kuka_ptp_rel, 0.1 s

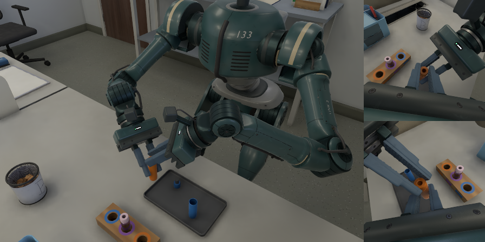R joints 54 17 -47 93 -114 68 -16, 538 52 861, 28 72 -63, 93 -36 1, 19. L joints 56 34 -43 103 -106 70 -10, 537 56 905, 37 -68 -64, -88 -48 -1, 18. Torso joints 258. Base. Camera 866 394 1377, -63 -48 -61, -60 80 0

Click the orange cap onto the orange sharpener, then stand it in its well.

R: GRIP(0.0)
L: PTP_REL {A1 -0.02, A2 -0.03, A3 -0.02, A4 -0.05, A5 -0.03, A6 -0.04, A7 -0.04}
L: GRIP(0.0)
